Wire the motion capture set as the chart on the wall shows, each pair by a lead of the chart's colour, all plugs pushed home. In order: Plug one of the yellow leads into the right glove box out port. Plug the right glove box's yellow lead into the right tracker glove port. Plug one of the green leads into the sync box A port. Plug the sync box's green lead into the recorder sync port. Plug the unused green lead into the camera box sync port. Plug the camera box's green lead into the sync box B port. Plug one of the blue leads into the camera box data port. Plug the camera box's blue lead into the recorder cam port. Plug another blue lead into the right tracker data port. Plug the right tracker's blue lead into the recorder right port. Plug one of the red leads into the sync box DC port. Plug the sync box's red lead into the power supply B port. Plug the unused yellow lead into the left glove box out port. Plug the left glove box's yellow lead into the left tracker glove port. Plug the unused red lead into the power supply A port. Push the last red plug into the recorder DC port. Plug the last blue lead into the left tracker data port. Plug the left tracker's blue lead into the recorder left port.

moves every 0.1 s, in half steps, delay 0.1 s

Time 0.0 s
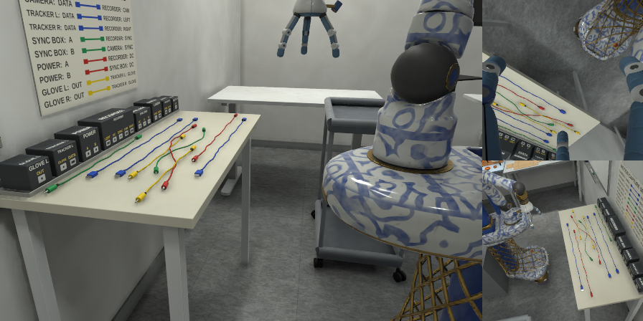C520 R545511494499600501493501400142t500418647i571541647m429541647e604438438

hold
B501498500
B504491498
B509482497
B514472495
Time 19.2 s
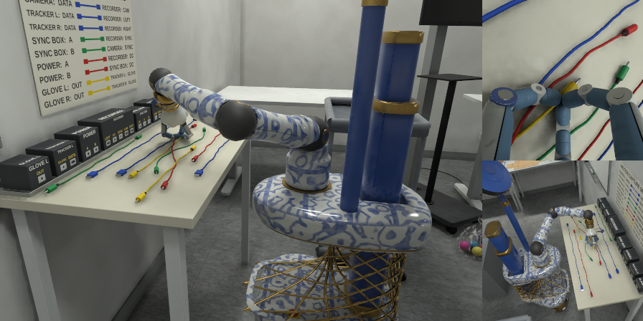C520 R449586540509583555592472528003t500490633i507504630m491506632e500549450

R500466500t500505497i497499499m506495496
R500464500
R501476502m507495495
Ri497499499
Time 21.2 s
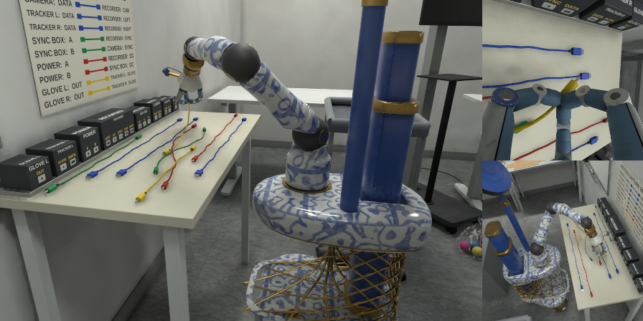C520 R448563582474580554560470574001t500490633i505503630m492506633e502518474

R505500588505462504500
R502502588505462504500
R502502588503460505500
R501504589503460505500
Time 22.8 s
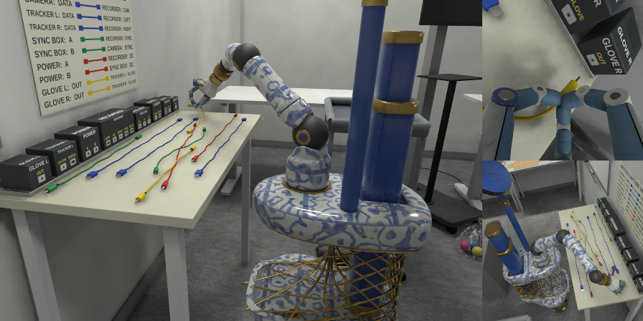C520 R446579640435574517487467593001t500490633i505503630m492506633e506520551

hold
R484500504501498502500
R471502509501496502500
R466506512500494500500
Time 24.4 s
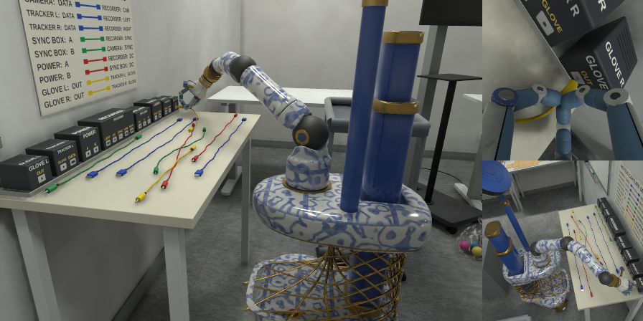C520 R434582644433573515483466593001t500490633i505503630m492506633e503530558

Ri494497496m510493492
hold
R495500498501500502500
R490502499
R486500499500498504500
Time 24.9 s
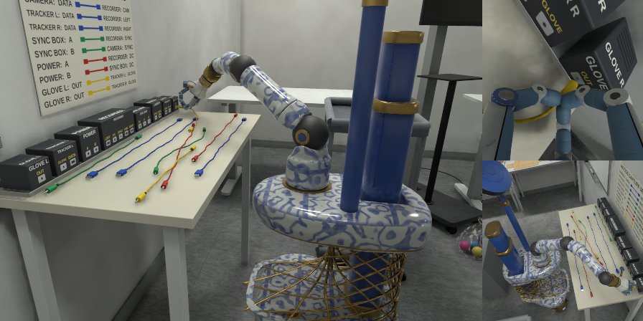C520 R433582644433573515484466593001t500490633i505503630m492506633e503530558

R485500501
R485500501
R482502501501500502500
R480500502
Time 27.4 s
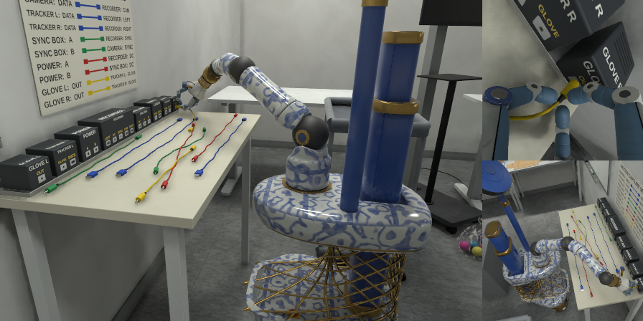C520 R432582644431571515484465592015t500484633i513508633m486508632e502531558

R506492499
R516478496
R526466493499498498500
R537458489499488498500
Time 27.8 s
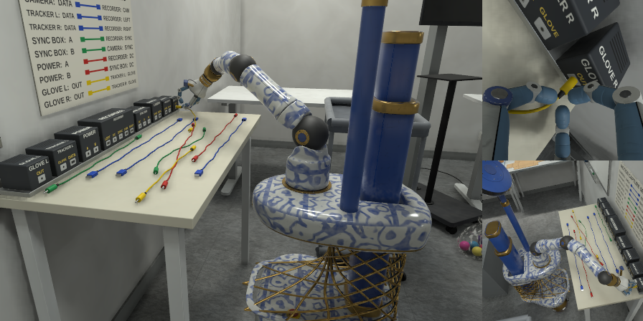C520 R434579643432571515483465592016t500484633i514508633m486508632e503529557

R543462483499474498500
R536472471499466498500
R524482460500462496500
R515490453499460494500
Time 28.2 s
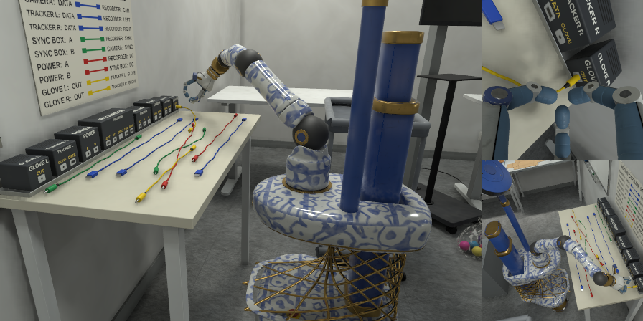C520 R441572638431572502467465588016t500484633i514508633m486508632e508525559

R513494449499458494500
R514496447499458494500
R511496446500460496500
R510496444502460495500
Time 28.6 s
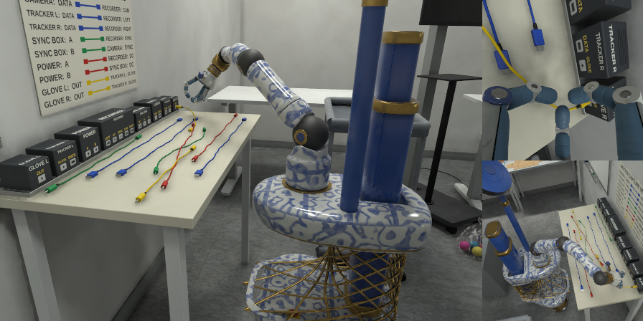C520 R444571627436575483442467574016t500484633i514508633m486508632e510525560

R510498444501460493500
R509498442501458493500e489508497
R508500443501458493500e486506496
R506500444503458494500e487502493
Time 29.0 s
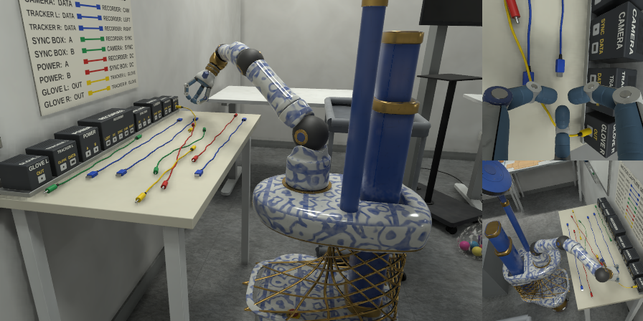C520 R447570615446578468422469554016t500484633i514508633m486508632e509524559

R507498446503460494500e490500490
R507498446503460494500e489502488
R508500448505460493500
R505502451505462493500
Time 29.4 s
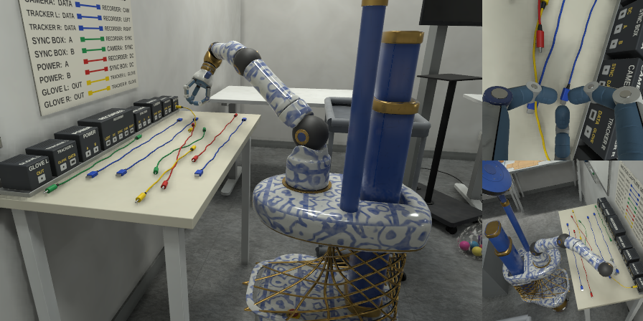C520 R449570604460581457409471529016t500484633i514508633m486508632e507524557

R504502452508462493500
R505502454510462492500
R503500455510462492500
R502502458509462495500
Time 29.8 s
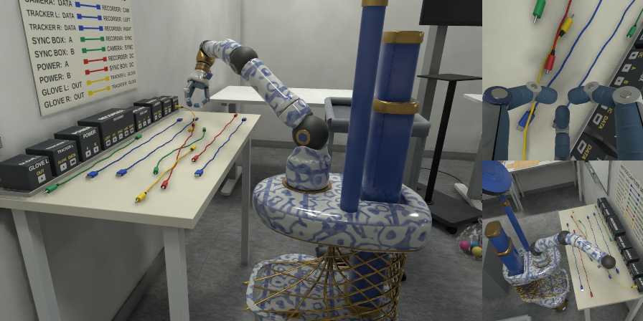C520 R450571594476585454403474501016t500484633i514508633m486508632e504522552

R501504456509460495500
R503506455507460496500
R501510456505462497500
R504516457502462499500
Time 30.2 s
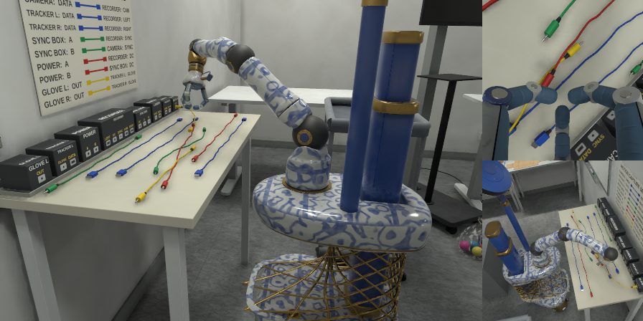C520 R451572585492589454407477473016t500484633i514508633m486508632e501521546

R504520461497464499500e483502477
R504518470493470499500e486510487
R502514478493480499500
R502506487496490500500
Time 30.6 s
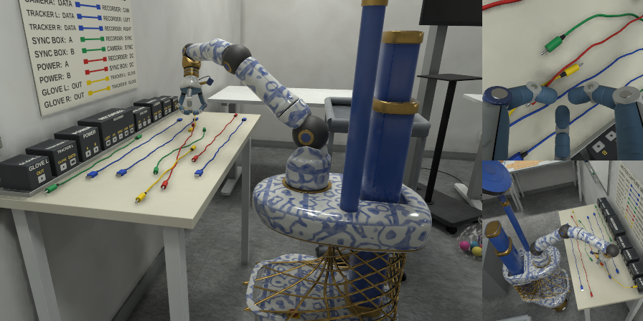C520 R452576577503588452415476452016t500484633i514508633m486508632e498520541

hold
hold
hold
hold
R504518470493504499500
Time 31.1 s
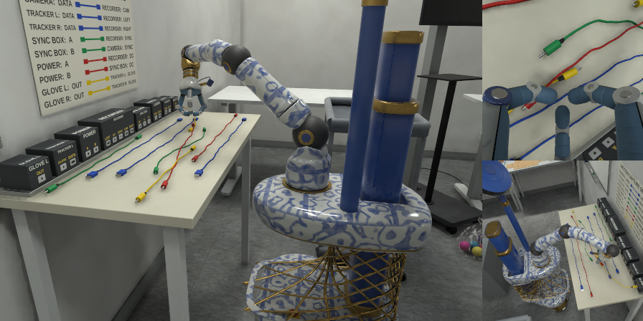C520 R452576576504587451417476450016t500484633i514508633m486508632e498521541

R506536444486506499500
R504542452
R500538484496502497500
R499532498
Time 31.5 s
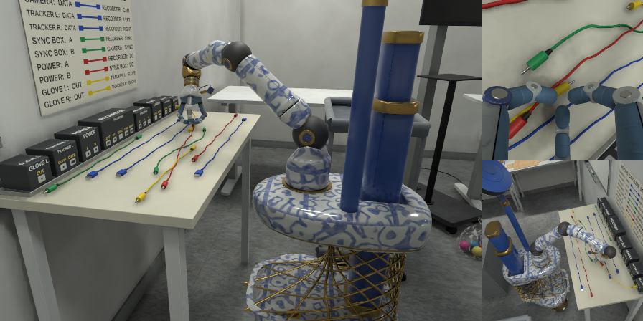C520 R453584568503584445415473455016t500484633i514508633m486508632e498519537

R500524500
R500516500
R500510500
hold
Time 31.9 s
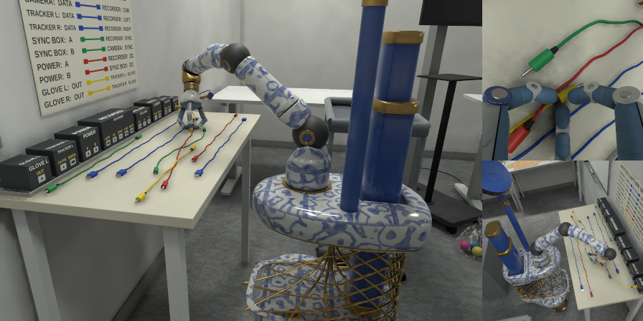C520 R453587568503584445415473455015t500484633i514508633m487508632e497519537

hold
Rm499499501
Rt500501500
Rt500503500i498498500m501498501
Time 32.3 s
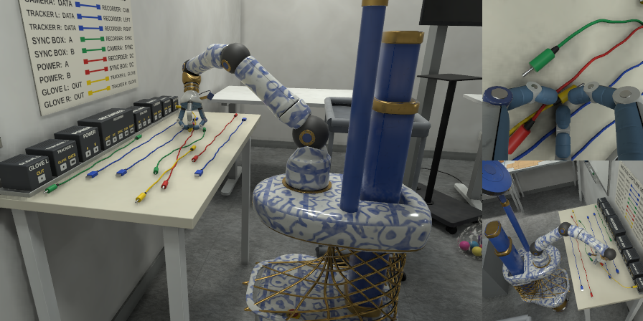C520 R453587568503584445415473455015t500484632i514508633m487508632e497519537

R500504500t500505500i496497500m503497501
R500506500
Rt500504500i495498500m504497500
R502508499t500504500i500501500m500499500
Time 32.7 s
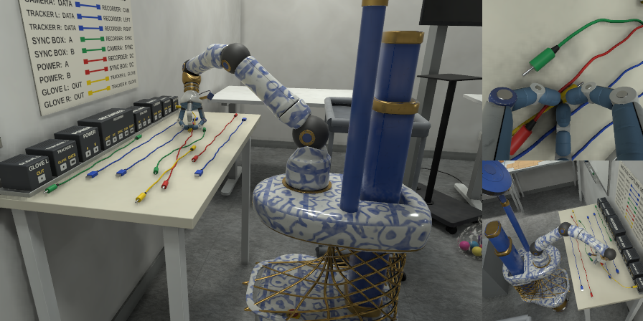C520 R453587568503584445415473455009t500489633i511506633m490507633e497519537

Rt500501499i498499499m502498499
R501510497t500504497i494497496m505495496
hold
R499506498
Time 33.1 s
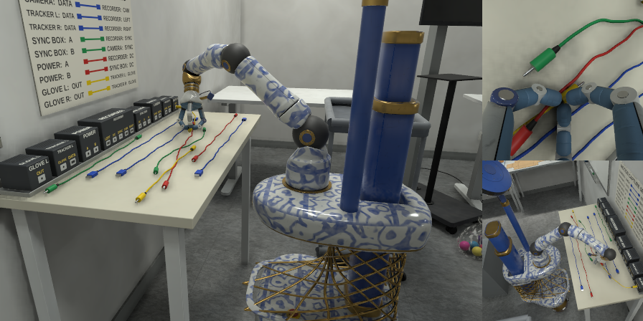C520 R453588568503584445415473455008t500490633i511507632m490508633e497519537

R499500498t500503498
R501492497
R501482497m505495497
R502474499t500504497i497498499m506495496
